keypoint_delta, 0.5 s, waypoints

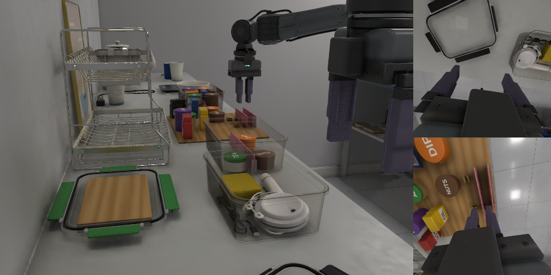R 119 231 1187, 0 100 0, 98 0 21, 19. L 175 127 394, 0 100 0, -21 0 98, 94. Base. Camera 324, 0 29 96, 100 0 0

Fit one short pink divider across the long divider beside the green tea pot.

R500544500499499501499499501 L500500500 B500500500
